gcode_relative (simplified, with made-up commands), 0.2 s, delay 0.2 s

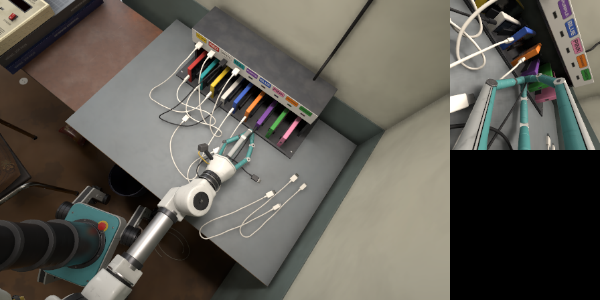R 532 -496 32, 92 -29 -26, -14 -87 48, 0, tips 0 -3 200, 5 0 196, -7 0 200. Base. Camera 180 -464 841, 32 3 -95, 33 -94 8

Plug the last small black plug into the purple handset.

G91 G1 X-5.3 Y2.4 Z-0.6 A0.0 B0.0 C0.0 S40.5
M100 (thumb) 0.0 -1.4 0.9
M100 (index) 1.4 1.0 0.9
M100 (middle) -1.5 1.3 0.9
